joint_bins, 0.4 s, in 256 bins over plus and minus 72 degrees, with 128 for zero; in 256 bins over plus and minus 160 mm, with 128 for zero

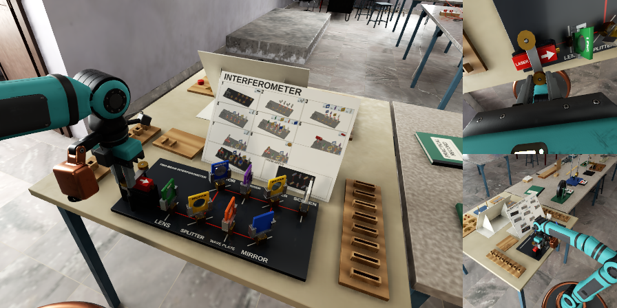R joints -3 -21 123 0 78 170, 436 19 122, 0 0 -100, 23 -97 0, 24. Base. Camera 200 -468 580, 64 47 -61, 61 -79 3

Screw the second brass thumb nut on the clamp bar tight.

128 128 128 128 128 94 81 128 128 128
